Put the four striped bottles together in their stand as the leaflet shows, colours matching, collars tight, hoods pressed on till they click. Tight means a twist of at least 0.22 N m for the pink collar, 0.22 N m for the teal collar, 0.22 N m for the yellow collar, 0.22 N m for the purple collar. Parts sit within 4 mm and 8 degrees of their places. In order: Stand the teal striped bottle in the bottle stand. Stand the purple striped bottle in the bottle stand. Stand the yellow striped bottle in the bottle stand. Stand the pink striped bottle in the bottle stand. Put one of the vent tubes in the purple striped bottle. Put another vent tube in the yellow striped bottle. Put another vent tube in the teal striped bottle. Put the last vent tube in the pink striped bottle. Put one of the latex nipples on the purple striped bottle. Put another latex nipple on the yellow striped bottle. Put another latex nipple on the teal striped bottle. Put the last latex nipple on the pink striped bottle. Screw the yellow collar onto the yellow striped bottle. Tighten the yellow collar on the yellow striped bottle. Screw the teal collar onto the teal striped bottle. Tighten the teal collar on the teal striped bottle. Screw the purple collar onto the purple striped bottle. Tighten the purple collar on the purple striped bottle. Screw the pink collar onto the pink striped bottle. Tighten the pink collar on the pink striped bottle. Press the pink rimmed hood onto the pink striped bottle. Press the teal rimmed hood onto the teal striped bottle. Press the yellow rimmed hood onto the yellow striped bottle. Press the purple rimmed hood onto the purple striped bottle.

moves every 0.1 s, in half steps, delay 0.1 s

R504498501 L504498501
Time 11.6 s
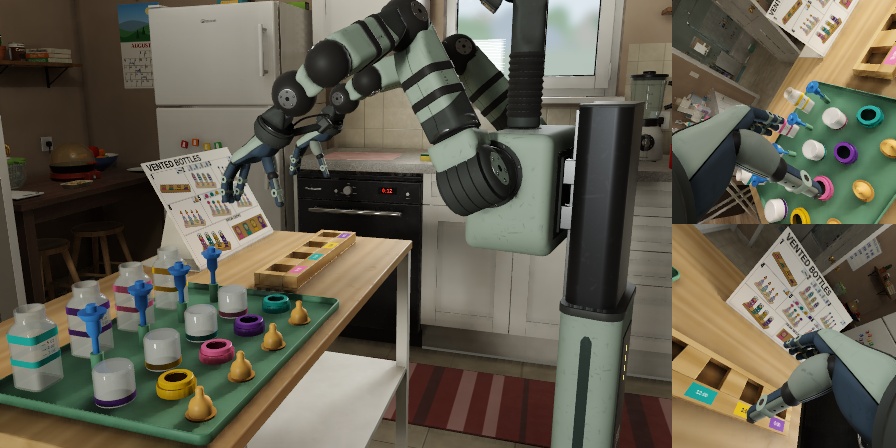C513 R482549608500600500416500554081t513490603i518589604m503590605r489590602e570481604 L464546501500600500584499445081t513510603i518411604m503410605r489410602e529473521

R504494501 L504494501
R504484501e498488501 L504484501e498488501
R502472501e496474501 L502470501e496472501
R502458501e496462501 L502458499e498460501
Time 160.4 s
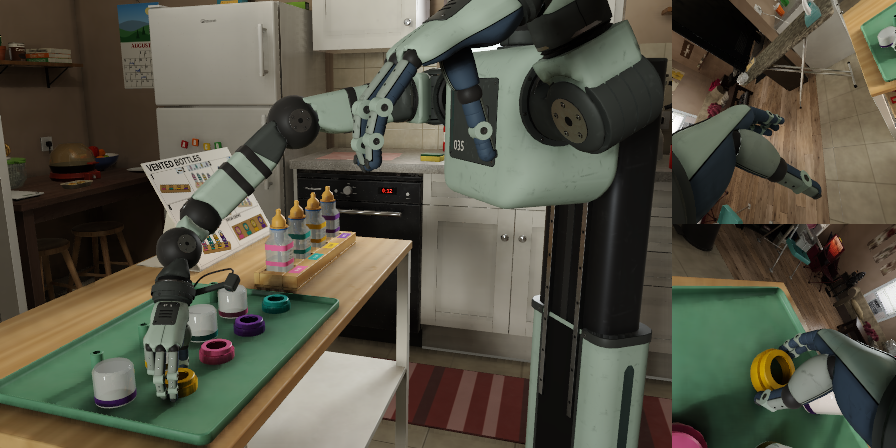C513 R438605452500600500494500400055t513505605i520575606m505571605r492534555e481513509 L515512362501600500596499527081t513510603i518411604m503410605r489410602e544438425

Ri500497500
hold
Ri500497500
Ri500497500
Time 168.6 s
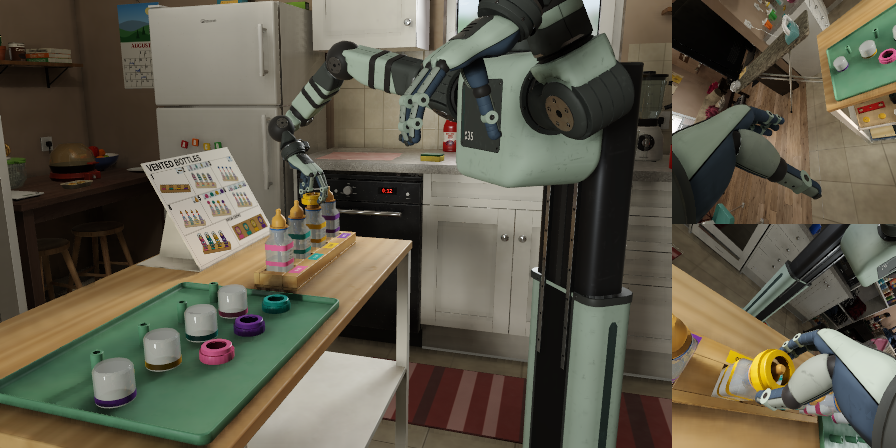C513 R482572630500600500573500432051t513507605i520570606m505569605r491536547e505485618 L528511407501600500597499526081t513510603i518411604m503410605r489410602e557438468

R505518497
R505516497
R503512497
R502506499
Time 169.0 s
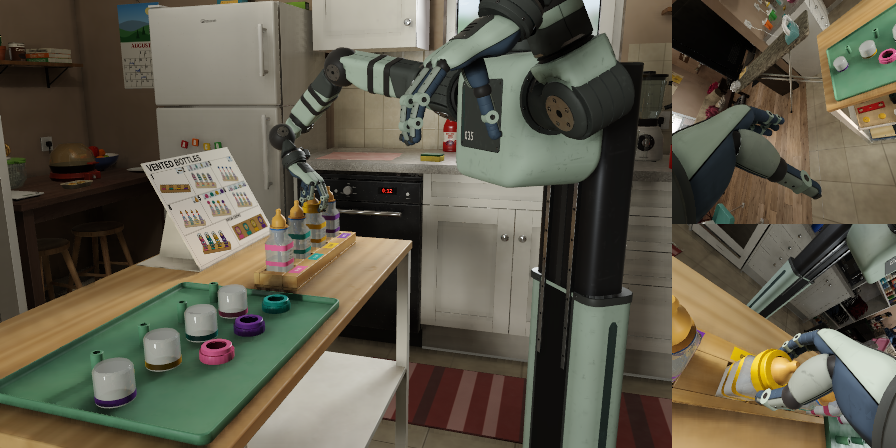C513 R483576630500600500573500432051t513506605i520570605m505569605r491536547e504488618 L528511407501600500597499526081t513510603i518411604m503410605r489410602e557438468

hold
R502502499
hold
R501502498500504500500
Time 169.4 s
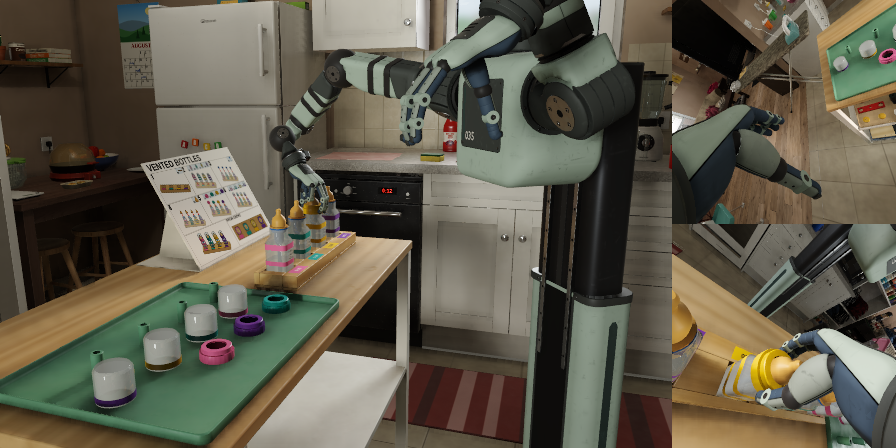C513 R483576630500600500573500431051t513506605i520570605m505569605r491536547e504488618 L529511407501600500597499526081t513510603i518411604m503410605r489410602e557438468

R501504498500528500500
R503504497500556500500
R503506497499582502500
R501506498499602502500
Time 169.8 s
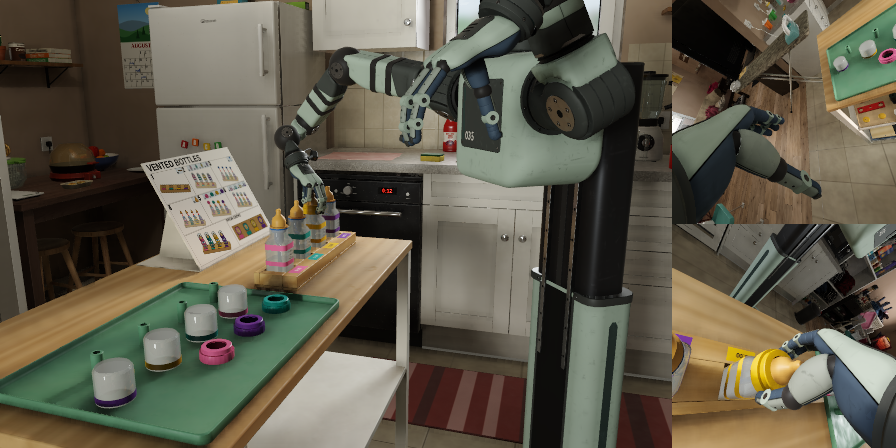C513 R483576629499600501544501410051t512506604i520569605m505569605r491536547e509485623 L529511407501600500597499526081t513510603i518411604m503410605r489410602e557438468

R499506498498610499500
R499506498498612499500
R499506498500614500500
R499506498500614500500t502524497i499491499m500491498
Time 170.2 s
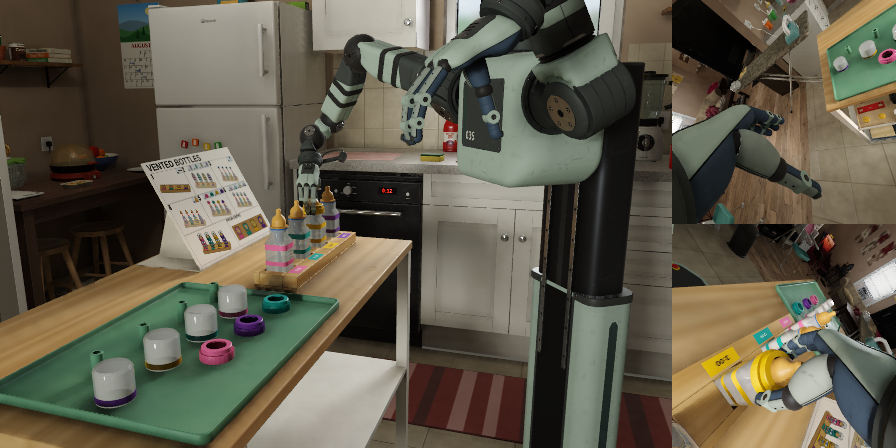C513 R482576630500600501466500406051t512505604i520568605m505568605r491536547e518476628 L529511407500600500597500526081t513510603i518411604m503410605r489410602e557438468

R499506498498612501500e534456504
R498506499498612501500
R500508500498612501500
R500508500500612500500
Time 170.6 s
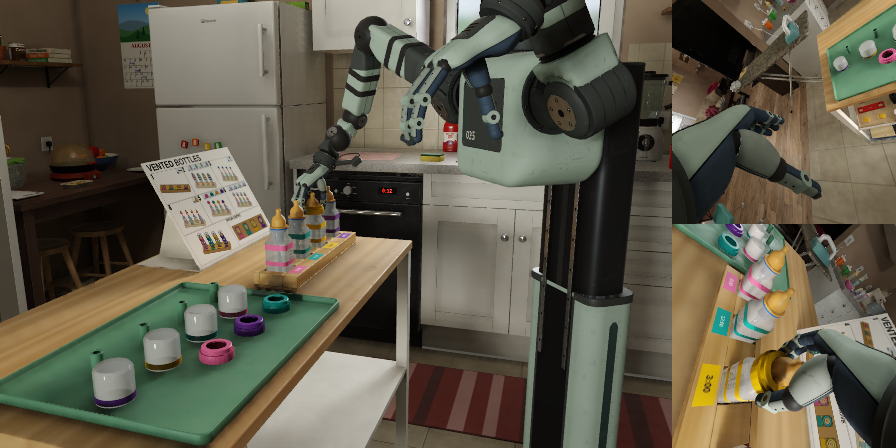C513 R482576630500600500405500470051t511504604i520568605m506568605r491536547e523467627 L529511407500600500597500526081t513510603i518411604m503410605r489410602e557438468

R500508500500610500500
R500508500500608500500t505525498m499492499
R502508501499596502500
R502508501499584502500e462492447
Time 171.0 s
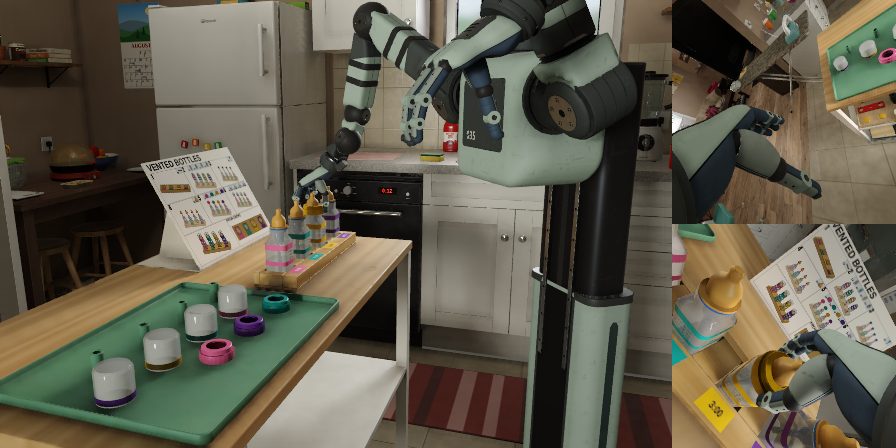C513 R482576631500600501406500534051t510505604i520568605m505568605r491536547e519461618 L529512407500600500597499526081t513510603i518411604m503410605r489410602e557438468

R502508501498580501500e453500435
R502506501500580500500t507525497e446508425
R502506499500580500500
R501508498500584500500
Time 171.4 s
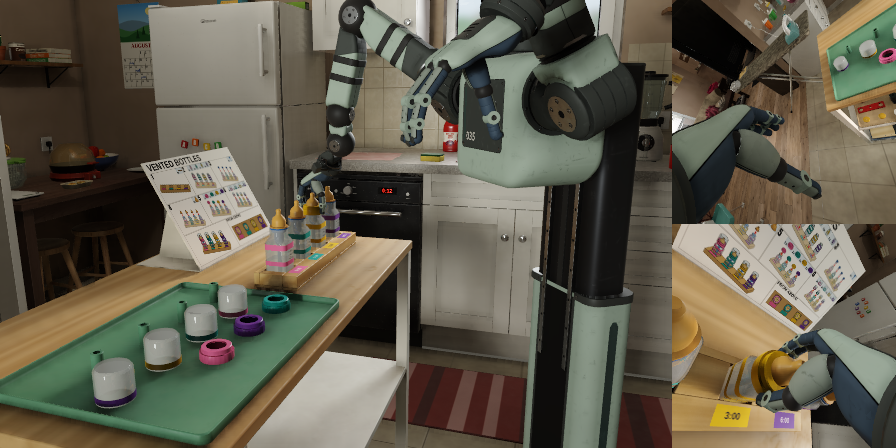C513 R483576631500600500445500584051t512505604i520569605m505568605r491536547e510461603 L529512407501600500597499526081t513510603i518411604m503410605r489410602e557439468

R501508498499596502500
R501508498499608502500
R501508498500612500500
R501508498500612500500
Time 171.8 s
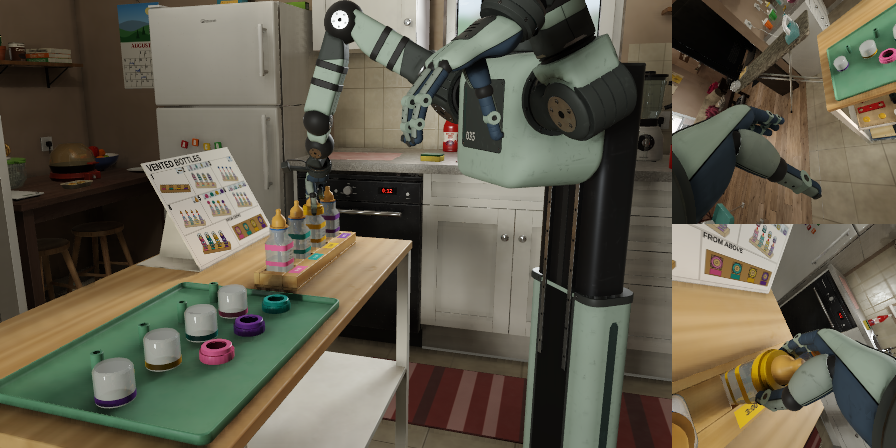C513 R483576631500600500519500598051t513506604i520570605m505569605r491536547e503466594 L529512406500600500597499526081t513510603i518411604m503410605r489410602e557439468

R501508498500612500500
R501506498498612499500
R499506496498612501500t503523497i499488499m500489498
R499508498499606502500
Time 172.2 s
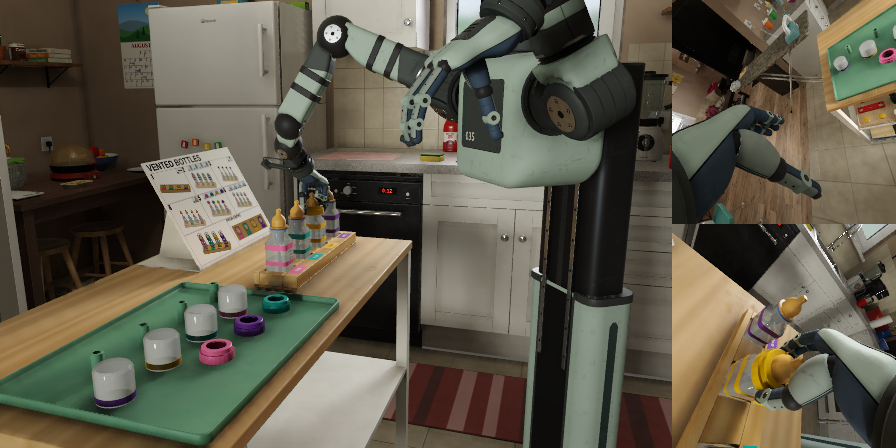C513 R483576630500600501584500554051t514507604i519570605m505570605r491536547e500474598 L529511407500600500597499526081t513510603i518411604m503410605r489410602e557439468

R499506498500584500500
R499506498498558499500
R501506498498530501500
hold
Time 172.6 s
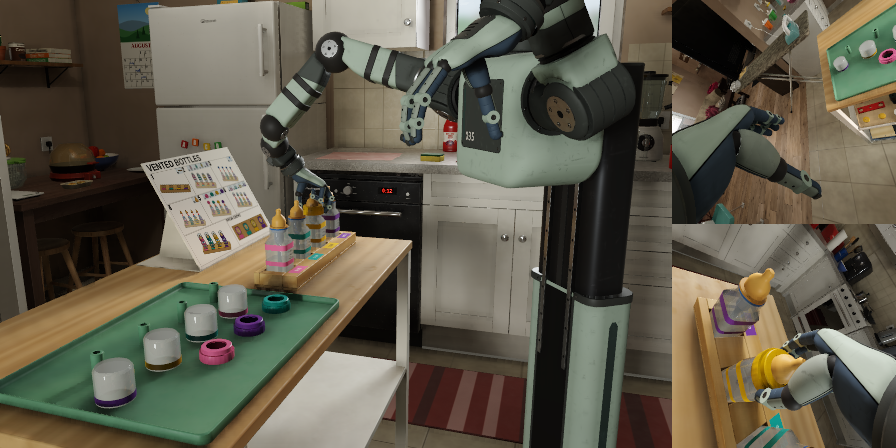C513 R483576630500600500598500521051t514507604i519570605m505569605r491536547e500480604 L529511407500600500597499526081t513510603i518411604m503410605r489410602e557439468

Rt501522497
hold
Rt500515499i500492500m500493499
R498506499500502500500t500503500i500498500m500498500
Rt500499500i500501500m500501500
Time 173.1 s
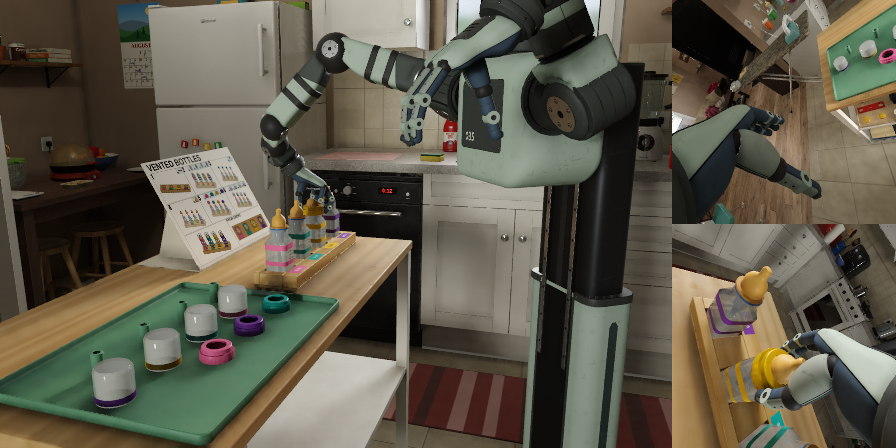C513 R483577630500600501598500520052t514506604i520571605m505570605r491536547e500480604 L529511407500600500597499526081t513510603i518411604m503410605r489410602e557439468

hold
Rt500499500
Rt500499500i500501500m500501500
Rt500496500i500503500m500503500
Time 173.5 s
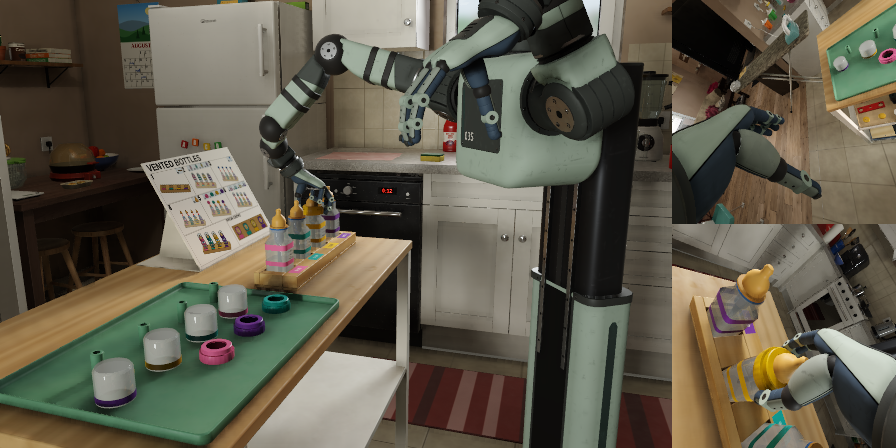C513 R483577630500600500598500520055t514505604i520573605m505572605r491536547e499480604 L528511407501600500597499526081t513510603i518411604m503410605r489410602e557439468

R502498499t500494500i500508500m500507500r500499503
R502498499500492500500t499492500i500509500m500510500r500499504
R502498499500468500500i500506500m500507500r500499504
R502496499500442500500t499497500i500502500m500503500r500499505
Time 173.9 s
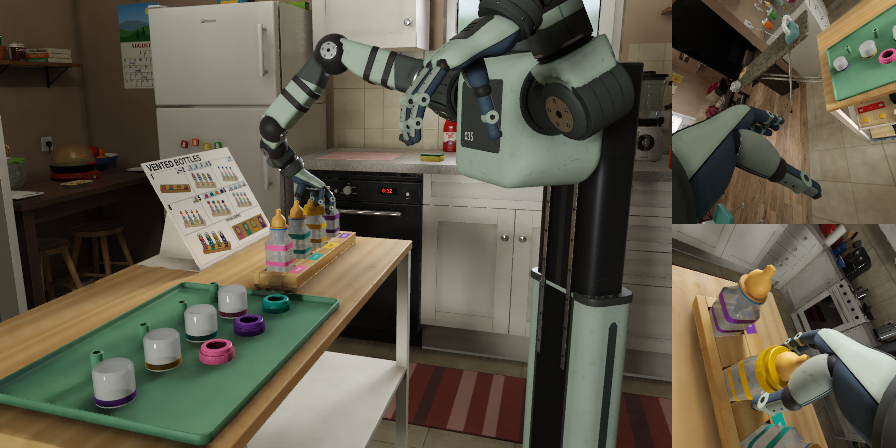C513 R483577630500600500596500530072t513497604i520582605m505581605r492535551e499479603 L528511407501600500597499526081t513510603i518411604m503410605r489410602e558438469

R504496499500418500500r500499504
R504498499500402500500t500501500r500499503
R502496499499396502500
R502496499499396502500r500500501
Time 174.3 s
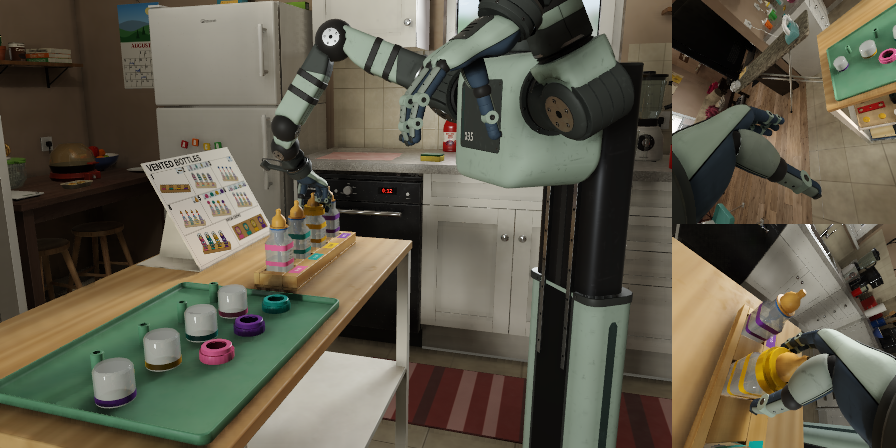C513 R483577630500600500556500583072t513497604i520582605m505582605r492534555e501470596 L528511407501600500597499526081t513510603i518411604m503410605r489410602e558438469

R502498501502396501500r500500501
R502498501502396501500
R500498500499396502500
R500498500499398502500
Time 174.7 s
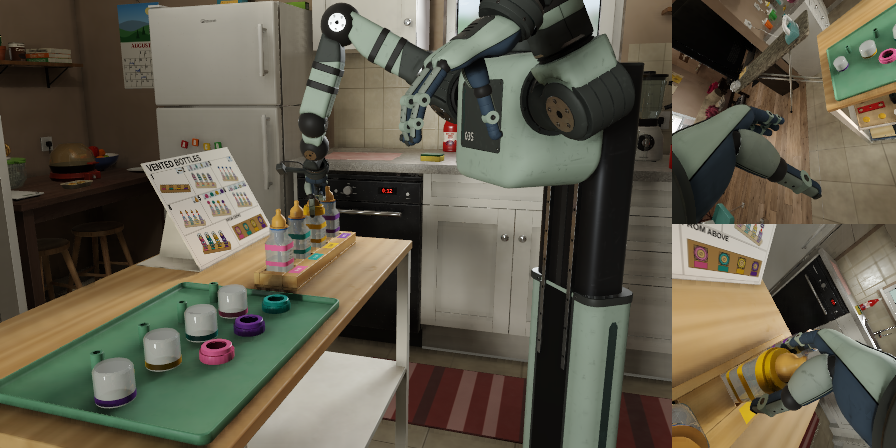C513 R483577630500600500482500598072t513497604i520582605m505582605r492534555e505464595 L528511407501600500597499526081t513510603i518411604m503410605r489410602e557438469

R501498502499406502500e527482542
R501498502500414500500e523486534
R499498502500420500500e529490549
R500498500499422502500
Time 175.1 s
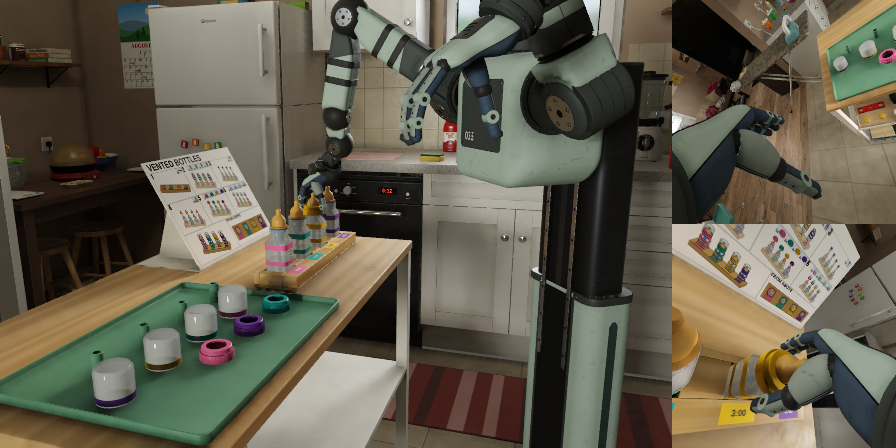C513 R483577630501600500426500567072t513497604i520582605m505582605r492534556e510460604 L529511407501600500597499526081t513510603i518411604m503410605r489410602e557438468

R502498501499422502500
R502498501499418502500
R502498501500412500500
R500498500500404500500
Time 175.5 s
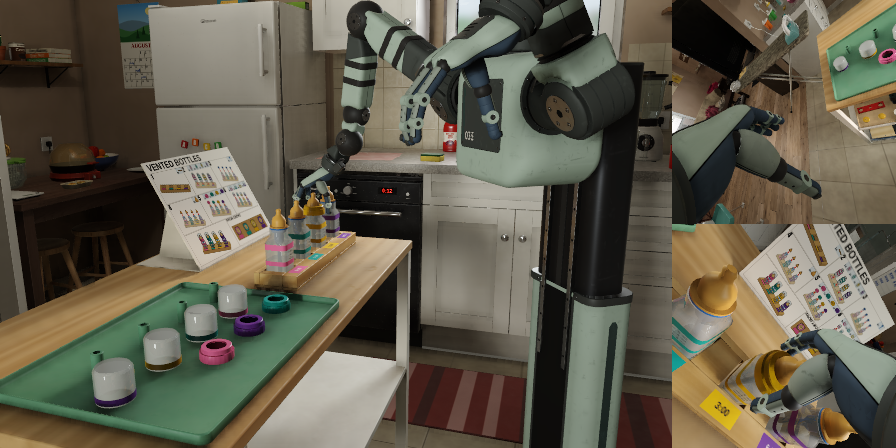C513 R483576630500600500401500515072t513497604i520582605m505582605r492534556e520462619 L529511407500600500597499526081t513510603i518411604m503410605r489410602e557438468

R501496498499396502500
R502496499499394502500
R504498499500394500500
R504498499500394500500
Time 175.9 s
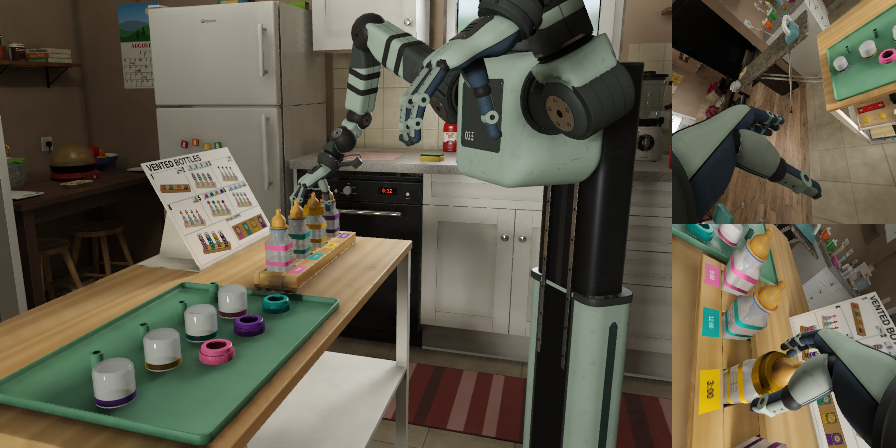C513 R483576630500600500424500435072t513497604i520582605m505582605r492534556e520469626 L528511407501600500597499526081t513510603i518411604m503410605r489410602e557438468

R502498499500394500500
R502498499500394500500
R504496499501394498500
R504496499501404498500
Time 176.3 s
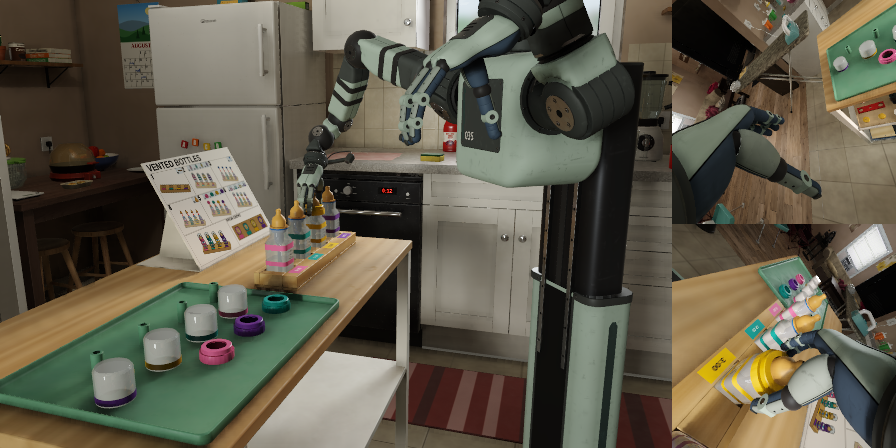C513 R483576630499600500492500400072t513497604i520582605m505582605r492534556e515479627 L528511407501600500597499526081t513510603i518411604m503410605r489410602e557438468

R504496499501422498500
R504496499500448500500
R502498499500476500500
R502498499
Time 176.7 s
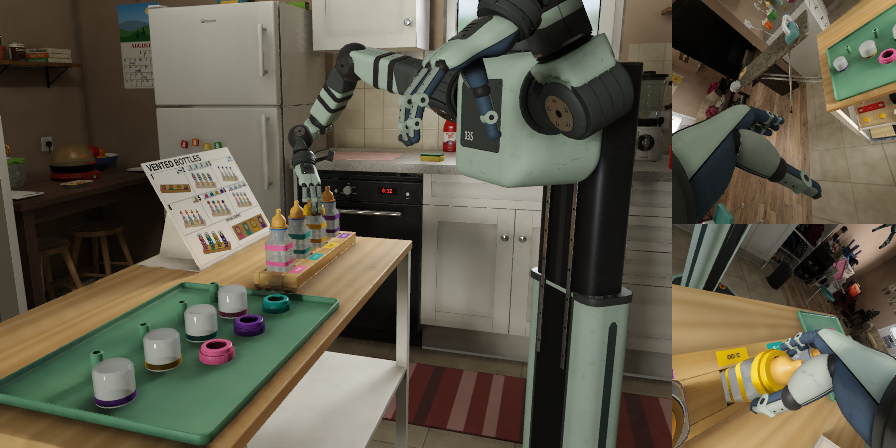C513 R483576630499600500524500403072t513497604i520582605m505582605r492534556e511484625 L528511407501600500597499526081t513510603i518411604m503410605r489410602e557438468

hold
hold
R502500499t500505500i500497500m500496500
R500500500500502500500t500506500i500495500m500495500
R502500501t500506500i500495500m500495500
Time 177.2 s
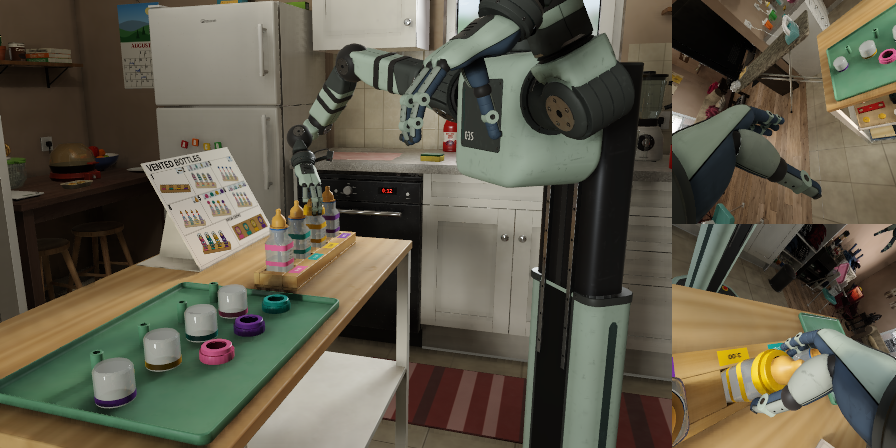C513 R483576630500600500524500403068t513500604i520580605m505580605r492534556e512485626 L528511407501600500597499526081t513510603i518411604m503410605r489410602e557438468

R502500499500500500500t500506500i500495500m500495500
Rt500506500i500495500m500495500
R502498499t499506500i500495500m500495500
Rt499505500i500495500m500495500
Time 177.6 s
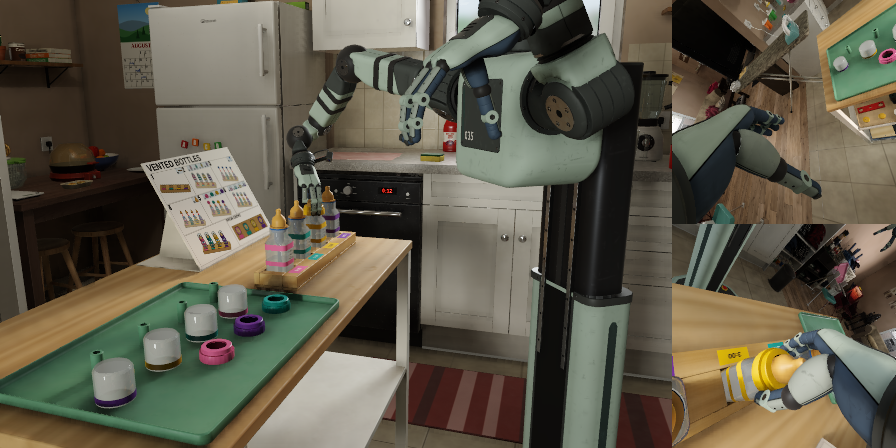C513 R482576630500600500523500403055t513506604i520574605m505573605r492534556e512485626 L528511407501600500597499526081t513510603i518411604m503410605r489410602e557438468

Rt500501500i500499500m500499500
Rt501510500i500496500m500497500r500500499
Rt502518498i500493500m500493499r500500497
Rt502524497i499489500m500490499
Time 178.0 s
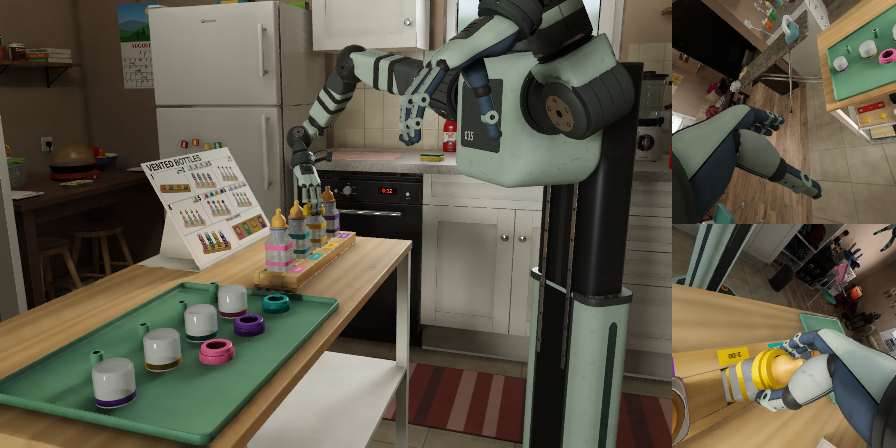C513 R482576631500600500523500403052t513508604i520573605m505572605r492534554e512485626 L528511407501600500597499526081t513510603i518411604m503410605r489410602e557438468

R502498499500504500500t501522497m500489498
R502498499500526500500t501522496i499487499m500488498r500500498
R503500497500554500500r500500498
R503500497499580502500r500500498
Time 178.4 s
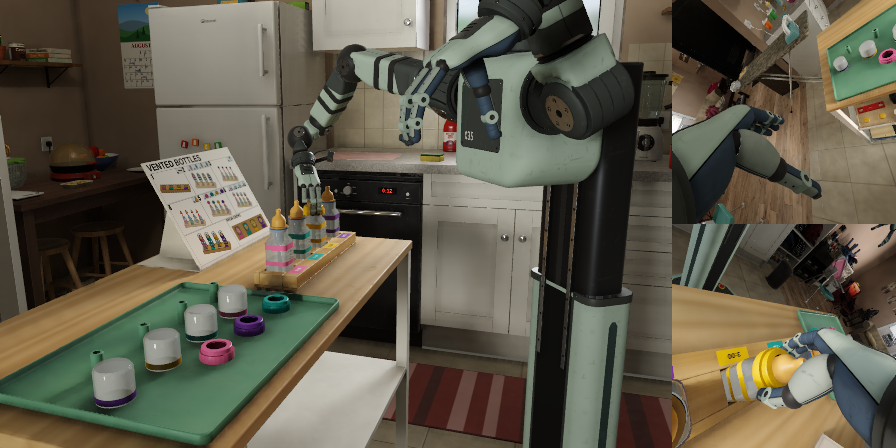C513 R482576631500600500511500401051t513509604i520572605m505572605r492534552e514482627 L528511407501600500597499526081t513510603i518411604m503410605r489410602e557438468

R503500497499598502500
R503500497500608500500t502523496i498489499r500500498e532448504
R501500496500610500500
R501500498500608500500
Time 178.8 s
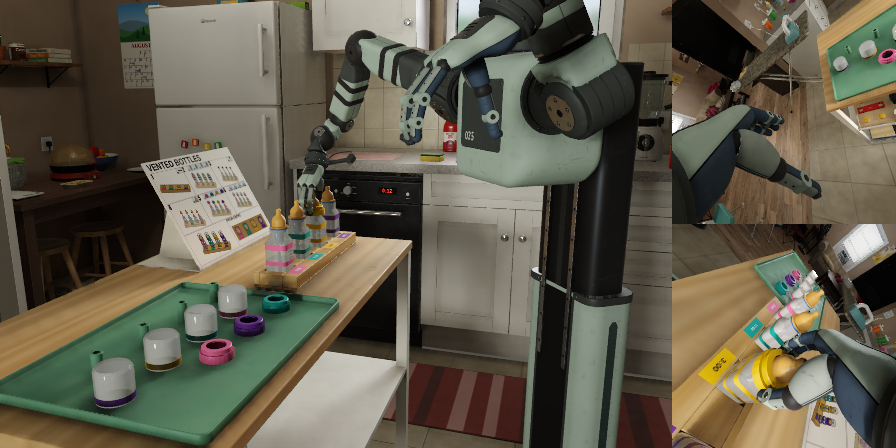C513 R483576631500600500442500419051t512508604i520572605m505571605r492534550e520472628 L529511407500600500597499526081t513510603i518411604m503410605r489410602e557438468

R501500498500608500500r500501498
R499500498502608501500
R501500498501608502500
R501502498499600502500
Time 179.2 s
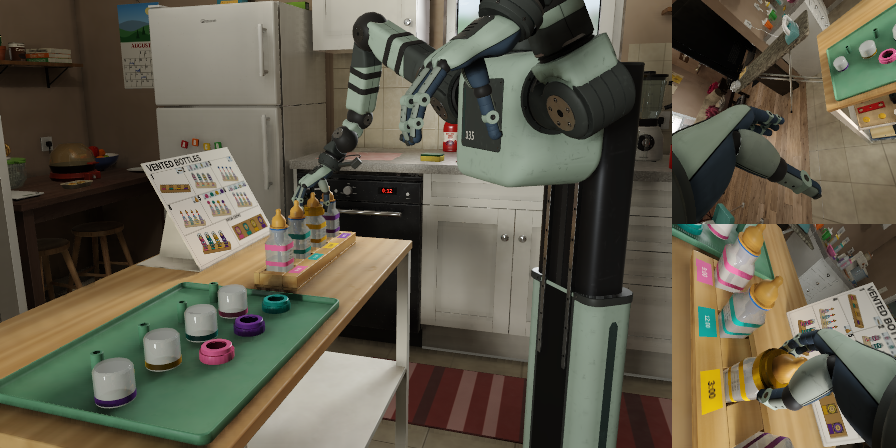C513 R483576631500600500400500495051t512508604i520572605m505571605r492535548e521464623 L529511407501600500597499526081t513510603i518411604m503410605r489410602e557438468

R501502498500592500500t503524496r500501499
R501500498500584500500
R499500498502578501500e457492430
R499502498500576500500e457500430
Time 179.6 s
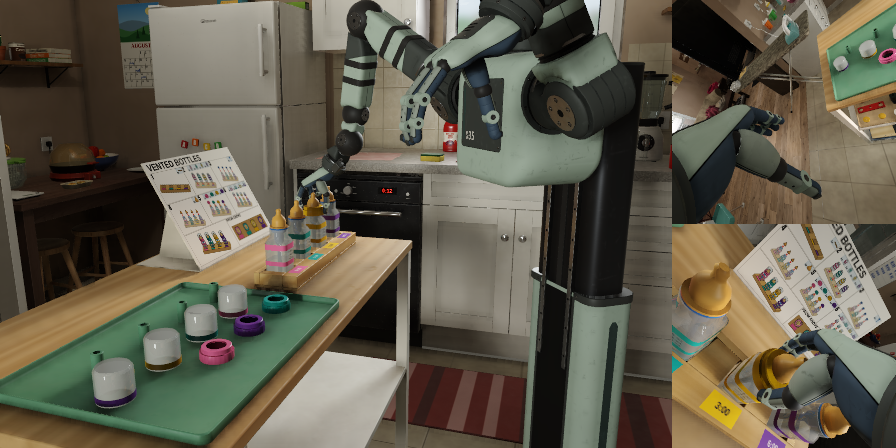C513 R483576631500600500413500548051t512508604i520572605m505571605r492536547e515460611 L528511407501600500597499526081t513510603i518411604m503410605r489410602e557438468

R499500498500580500500
R500500500500584500500
R498500499501588498500
R499500498501598498500
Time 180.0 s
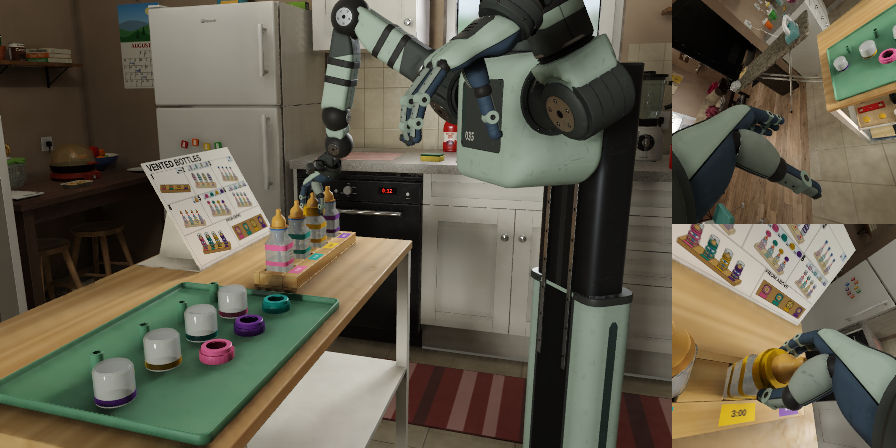C513 R483576631500600499461500592051t513508604i520572605m505571605r492536547e506462596 L528511407501600500597499526081t513510603i518411604m503410605r489410602e557439469

R501500498502606501500
R501500498502610501500
R501500498501610498500
R501502498498610499500
